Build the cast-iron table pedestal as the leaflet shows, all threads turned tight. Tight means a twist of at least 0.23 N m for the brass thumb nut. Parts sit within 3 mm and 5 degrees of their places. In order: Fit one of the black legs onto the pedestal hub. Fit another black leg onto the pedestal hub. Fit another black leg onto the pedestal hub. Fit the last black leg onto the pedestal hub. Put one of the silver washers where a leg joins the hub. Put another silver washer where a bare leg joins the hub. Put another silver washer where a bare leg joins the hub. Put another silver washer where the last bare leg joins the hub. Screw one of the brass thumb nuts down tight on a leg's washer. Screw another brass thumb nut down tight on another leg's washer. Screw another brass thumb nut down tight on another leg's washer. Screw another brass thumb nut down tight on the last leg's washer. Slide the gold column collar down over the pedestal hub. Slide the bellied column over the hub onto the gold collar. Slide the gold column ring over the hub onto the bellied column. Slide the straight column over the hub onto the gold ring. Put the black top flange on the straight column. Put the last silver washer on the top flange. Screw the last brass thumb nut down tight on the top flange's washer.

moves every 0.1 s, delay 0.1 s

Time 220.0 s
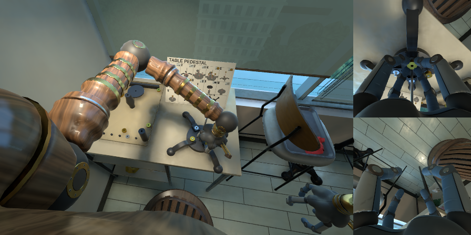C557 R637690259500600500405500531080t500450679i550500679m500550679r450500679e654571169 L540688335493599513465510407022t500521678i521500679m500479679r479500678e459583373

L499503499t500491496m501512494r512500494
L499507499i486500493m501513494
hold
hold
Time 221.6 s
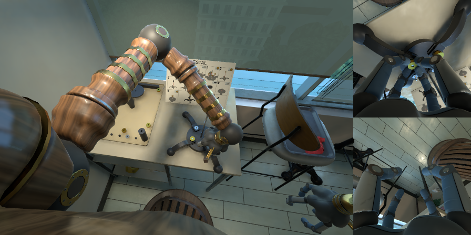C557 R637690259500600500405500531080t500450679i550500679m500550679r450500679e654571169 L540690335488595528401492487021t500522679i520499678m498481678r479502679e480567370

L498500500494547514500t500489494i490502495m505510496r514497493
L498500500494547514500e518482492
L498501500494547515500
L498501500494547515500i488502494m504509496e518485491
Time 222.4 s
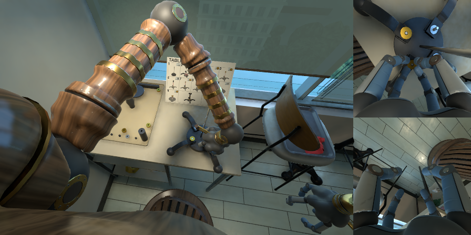C557 R637690259500600500405500531080t500450679i550500679m500550679r450500679e654571169 L540690335488595527484471594019t500520678i522501680m501481677r481501678e492550365

hold
Li485499492
Lt500496498i489498495m499510496r509499496
Lt500499499i490498495m499509495r508499496
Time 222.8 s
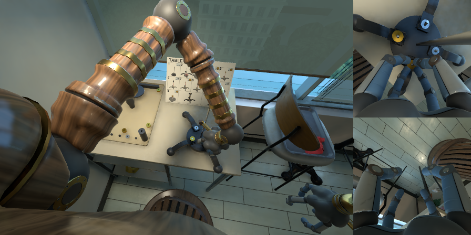C557 R637690260500600500405500531080t500450679i550500679m500550679r450500679e654571169 L540690335488595528502472596015t500516676i520502678m501481678r481501677e494549364

L498503501500500500500t500503501i496498498m499503498r502499499
Lt500508503i503498500m499496500r496499501
Lt500510503i506498500m499493501r493499501
Lt500512503m500493501r493499501
L498502501t500512504i504498501r496500501
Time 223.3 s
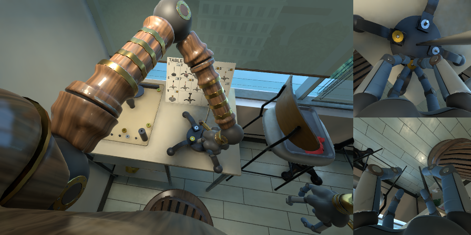C557 R637690260500600500405500531080t500450679i550500679m500550679r450500679e654571169 L540690335488595528503472596021t500518676i523501678m500478678r477500678e494549364

L499498499501490497500t500504502m500498501e490514506
L499492497504472492500t500499500e481522511
L499491497505458488500i500501500e481521510
L499495499506454486500m500501500e486516507
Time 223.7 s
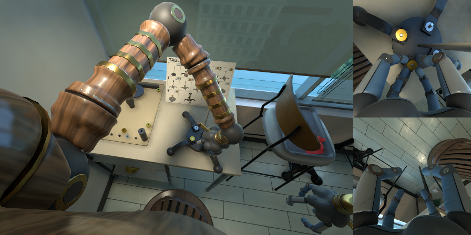C557 R636690259500600500405500531080t500450679i550500679m500550679r450500679e653571169 L540689334487595528483470594036t500528680i527499679m500473679r473500679e489553366

L499499499506453486500t500499500e489518505
L500499499506453486500
L499500500506454487500e487521505
L498500500506454487500
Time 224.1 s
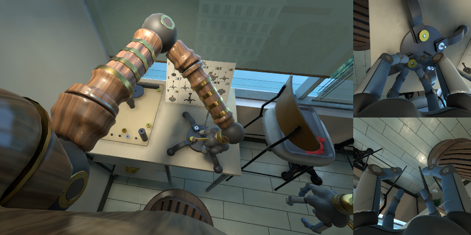C557 R637690259500600500405500531080t500450679i550500679m500550679r450500679e654571169 L540688334488595527420474555033t500526679i527500679m500474679r473500679e483561369

L499499499507453486500e488523503
L498500499507453486500e489522502
L499500499506454487500
L499500499506454486500e487524501
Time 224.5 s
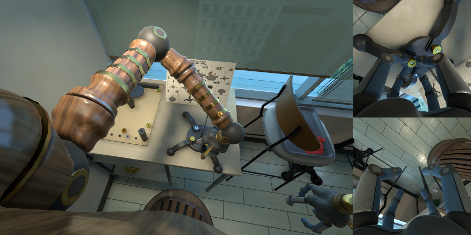C557 R637690259500600500405500531080t500450679i550500679m500550679r450500679e654571169 L540688334488595528401491486033t500526679i527501679m500474679r473500679e477571371

L499500499506454486500
L499500500506454486500e487526499
L498500500506453487500
L498499500507453487500e488527497
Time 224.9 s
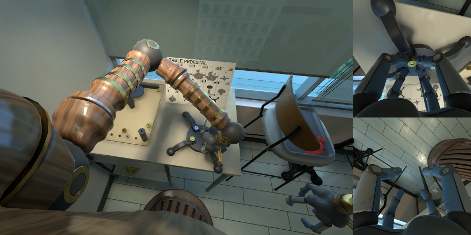C557 R637690259500600500405500531080t500450679i550500679m500550679r450500679e654571169 L540688334488596527435513425033t500526679i527501679m500474679r473500679e470582371

L499500499507454486500
L499500499507454486500e488529494
L498501499506454487500
L498504501506454487500e487533490
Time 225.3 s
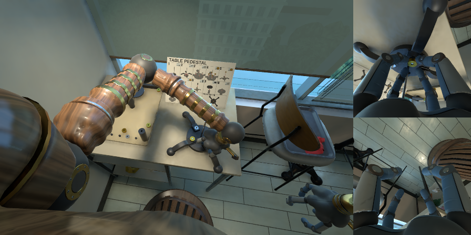C557 R637690259500600500405500531080t500450679i550500679m500550679r450500679e654571169 L540688334488595527504528404033t500526679i527501679m500474679r473500679e464595369

L498507501506463489500e490528491
L498504500504481494500e495513496
hold
hold
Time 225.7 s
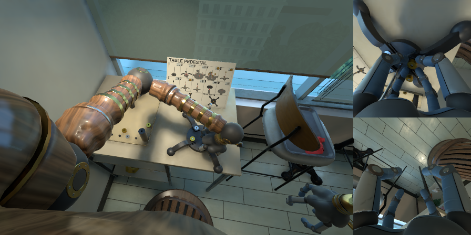C557 R637690259500600500405500531080t500450679i550500679m500550679r450500679e654571169 L540690335487595527555530422033t500526679i527501679m500474679r473500679e459606366

hold
hold
L499501500t500497500i498499500m500503500r503500500
L499502500499503501500t500495500i495499500m500506500r506500500
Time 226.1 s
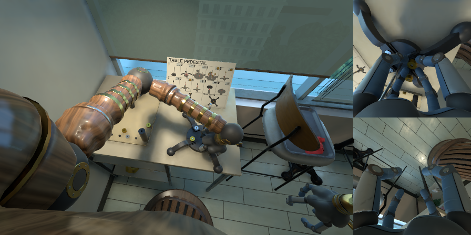C557 R637690259500600500405500531080t500450679i550500679m500550679r450500679e654571169 L540690335488595528555530422033t500526679i527501679m500474679r473500679e459606366

L499501500497520506500t500495500
L498500499495538511500i495500500m500506500r506500500e513472509
L498500499494545513500t500500499i495500500m500501499r502500499
L499500500494546513500t500497499i497500499m500505498r504500498e515468508
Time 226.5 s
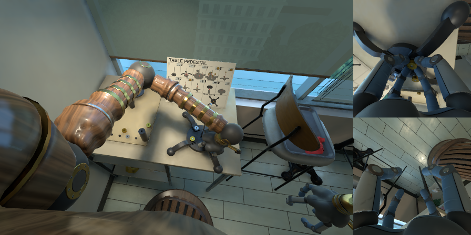C557 R637690259500600500405500531080t500450679i550500679m500550679r450500679e654571169 L540691335487595528518530406025t500523680i522500679m500478680r478500680e462600368

L499500500493547513500t500493497i493501496m500510495r509500495
L498499500493547514500t500490496i489501494m501515493r514499493e516470504
L498499500494546514500t500489494i488501493m502516492r516499491
L498499499494546514500e518472501
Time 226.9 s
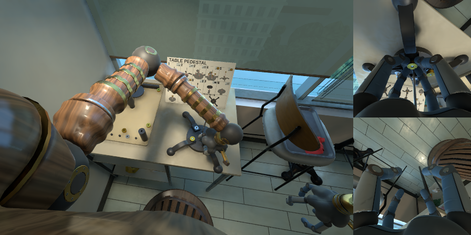C557 R637690259500600500405500531080t500450679i550500679m500550679r450500679e654571169 L540691335488595528446517417023t500522679i521500679m499479679r478501680e468587371

L498499499494546514500m501514493r515499492
L498499499494546514500t500490495m501513493e517474499
L498499499493547514500
L498499500493547514500e516477497
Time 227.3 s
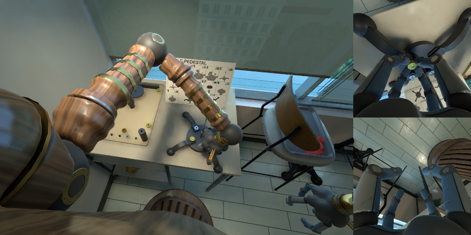C557 R637690259500600500405500531080t500450679i550500679m500550679r450500679e653571169 L540691335488595528404496473022t500522679i521500678m499480678r478501679e475575371

L498499500494546514500m502512495r516498492
L498499500495546514500e517480495
L498499500494546514500e518479494
L498499500494546514500
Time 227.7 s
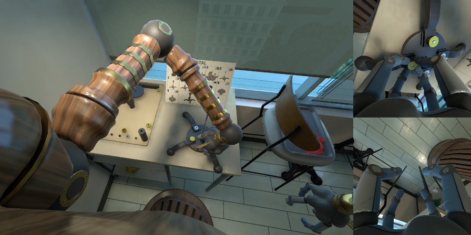C557 R637690259500600500405500531080t500450679i550500679m500550679r450500679e653571169 L540691335489595528413477543022t500522679i521500678m499481678r479501679e481565370

L498500500494547514500t500489494i488502494m501511495r514498492e518482492
L498501500495547514500
L498501500495547514500
L497500500495543514500i486502493m500510496e516485492
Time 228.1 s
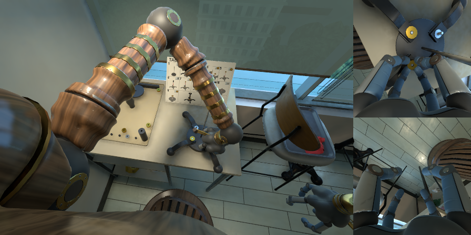C557 R637690259500600500405500531080t500450679i550500679m500550679r450500679e653571169 L540690335489595527469470590021t500521679i522500679m500481678r480501678e487555367

L497501501497526509500
L498501501499509503500
hold
hold
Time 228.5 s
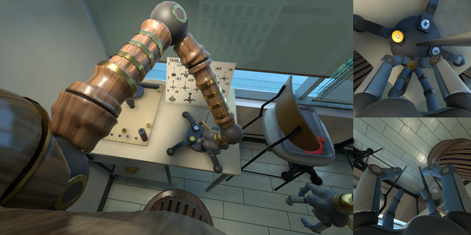C557 R637691260500600500405500531080t500450679i550500679m500550679r450500679e653571169 L540691335488595527503473596020t500520678i521501679m500480679r480500678e491551365

Lt500494497i489501495m500509496r510499496
Lt500498499i496500498m500503499r503500499
Lt500501500i501500500m500499500r499500500
Lt500501500i501500500m500499500
Lt500502500i502500500m500498500r498500500
Lt500502500i502500500m500498500r498500500
Lt500503500i503500500m500497500r497500500
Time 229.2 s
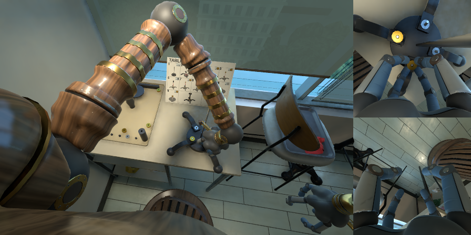C557 R637690259500600500405500531080t500450679i550500679m500550679r450500679e654571169 L540691335488595527503473596024t500522678i523500679m500478679r478500679e491552365

Lm500498499r498500499
hold
Lm500499500
L499499499501497499500t500501500r499500500e497506502
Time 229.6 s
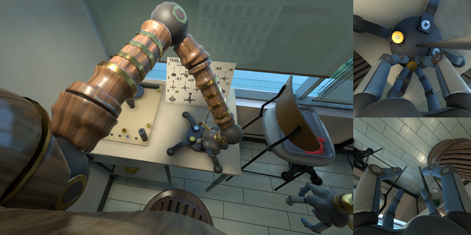C557 R637690259500600500405500531080t500450679i550500679m500550679r450500679e654571169 L540691335488595527502473596030t500524678i526500679m500475678r476500678e491552365

L499495498503480494500r499500501e483521509
L499491497505462489500m500499500r499500501
L499493498506455487500t500501501r499500501
L499498499506454486500e487520505
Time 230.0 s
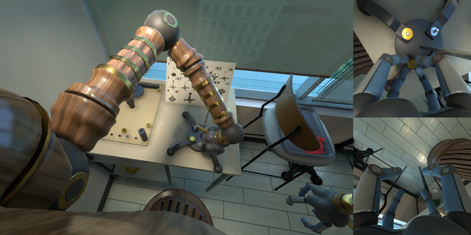C557 R637690259500600500405500531080t500450679i550500679m500550679r450500679e654571169 L540688334487595527463470588031t500525678i526500679m500474679r474500679e485558368

L499500499506453486500
L499500499506453487500e488520504
L499500500506453487500
L499500500507454486500e488523502
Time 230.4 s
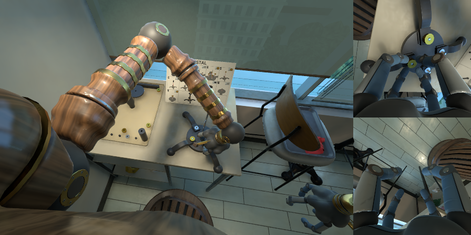C557 R637690259500600500405500531080t500450679i550500679m500550679r450500679e654571169 L540688334487595527410477537033t500526679i526500679m500474679r474500679e479566370

L499500499507454486500
L499499499506454486500e487523501
L498500499506454486500
L499499499506453487500e487526499
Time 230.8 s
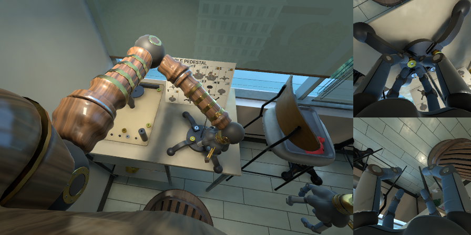C557 R637690259500600500405500531080t500450679i550500679m500550679r450500679e654571169 L540688335488595527406497467033t500526679i526500679m500474679r474500679e473577371

L499500499506453487500
L499500500507454487500e490524497
L498500499506457487500e495515497
L499499500506460488500
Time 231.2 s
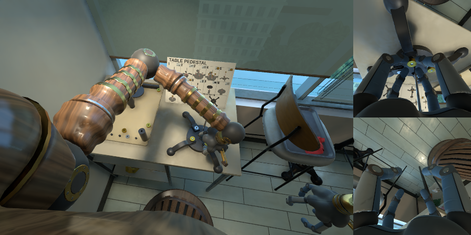C557 R637690259500600500405500531080t500450679i550500679m500550679r450500679e654571169 L540688334487595527451518414033t500526679i526500679m500474679r474500679e467589370

L499499499506460488500e490524495
L498500499506457487500
L498502500506454486500e487531491
L498506501506454487500
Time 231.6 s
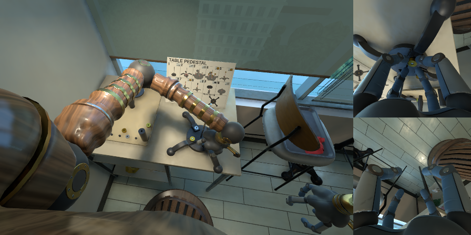C557 R637690259500600500405500531080t500450679i550500679m500550679r450500679e654571169 L540689334488595527517529406033t500526679i526500679m500474679r474500679e462599368

L498505501505466490500
L498503500503485495500
hold
hold
